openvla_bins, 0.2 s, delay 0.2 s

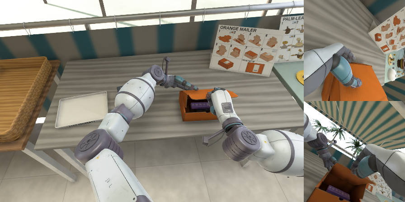R 252 -10 737, 1 -15 99, -4 -99 -15, 0, tips 20 52 152, 29 63 155, 6 58 151. L 226 -72 937, 93 37 -4, -8 9 -99, 79, tips 21 -8 153, 30 -107 155, 6 -109 154. Base. Camera 1590, -4 -63 -78

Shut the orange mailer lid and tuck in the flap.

128 136 136 142 127 129 0 128 123 129 128 131 129 128 130 129 128 128 128 128 128 128 165 128 128 128 128 128 128 127 129 128 128 128 128
